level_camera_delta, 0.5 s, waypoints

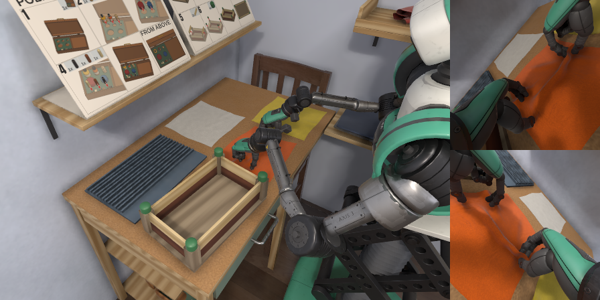R 178 770 979, 1 100 0, -97 1 26, 5, tips 15 37 123, 23 57 125, 6 58 124, -10 42 59, -22 40 53. L 80 768 831, -1 100 1, 58 1 -82, 43, tips 15 -19 124, 24 -80 125, 6 -74 125, -10 -40 66, -21 -39 60. Base. Camera 1585, 0 65 76, 100 0 0

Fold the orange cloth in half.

R500501500500500500521t500490502i501513501m500509502r500498507l500499505 L500486501500500500509t500506500i499499500m500495500r500500500l500500500 B500500500
